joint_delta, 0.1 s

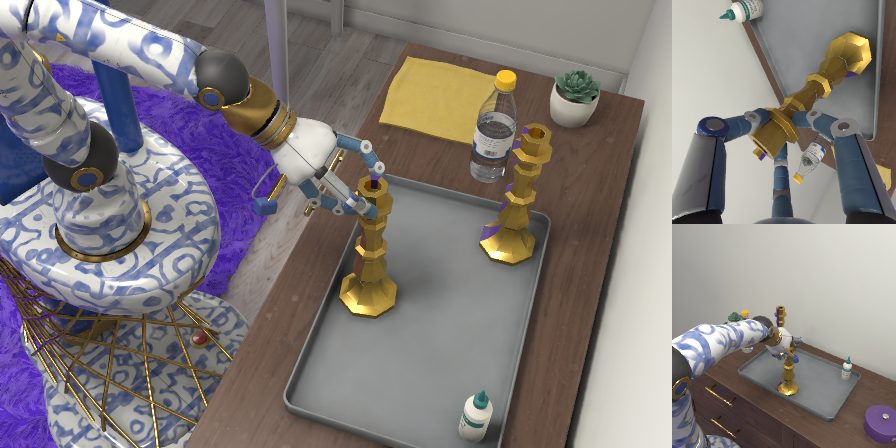R joints 116 18 142 125 -16 23 -117, 495 174 1026, 62 37 -69, -75 54 -39, 36, tips 0 -28 146, 18 9 145, -28 11 146. Torso joints 391. Base. Camera 939 -371 1835, -42 47 -77, 74 67 0

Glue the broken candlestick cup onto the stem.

R497498498495501506501485t501509497i498497499m509492496 B500500500
